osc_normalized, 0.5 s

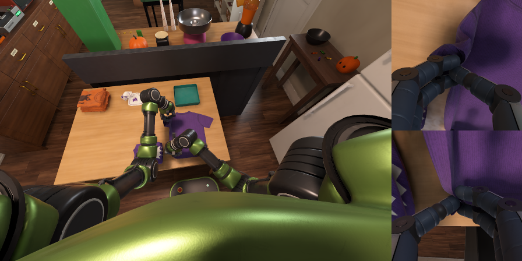R 334 90 43, 0 11 -99, -2 -99 -11, 0, tips 0 -5 141, 12 6 144, -12 6 144. L 555 103 93, 0 12 -99, 8 -99 -12, 0, tips 0 0 140, 12 -5 144, -12 -2 143. Base. Camera 95 -9 822, 43 -6 -90, -15 -99 0

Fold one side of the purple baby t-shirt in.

[-0.001, -0.118, -0.014, 0.168, 0.001, 0.000, 1.00, 0.000, 0.000, 0.000, 0.000, 0.000, 0.000, 0.000, 0.000, 0.000, -0.015, -0.316, -0.070, 0.113, 0.050, -0.300, 1.00, 0.000, 0.000, 0.000, 0.000, 0.000, 0.000, 0.000, 0.000, 0.000, 0.000, 0.000, 0.000]
